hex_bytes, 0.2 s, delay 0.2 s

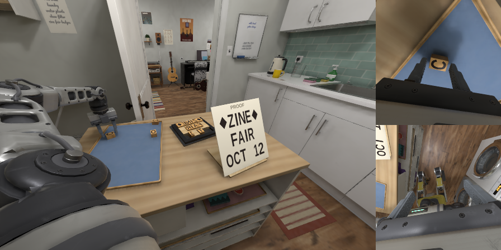R 299 -16 -21, 0 100 0, 71 0 -71, 110. L -410 377 537, 0 100 0, 76 1 65, 52. Base. Head 45 32. Camera 413, 0 52 85, 100 0 0

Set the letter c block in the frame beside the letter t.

800800800800800800000800800800800800800877800800800800800
